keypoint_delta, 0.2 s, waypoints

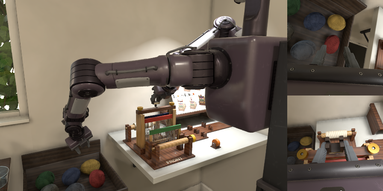R 68 249 1079, -37 65 67, 87 0 49, 39. L -296 466 946, -3 80 59, 72 -39 57, 42. Base. Camera 537, 0 21 98, 100 0 0

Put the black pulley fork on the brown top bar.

R502500500506500503492500496 L500500500500500500500500500 B500500500
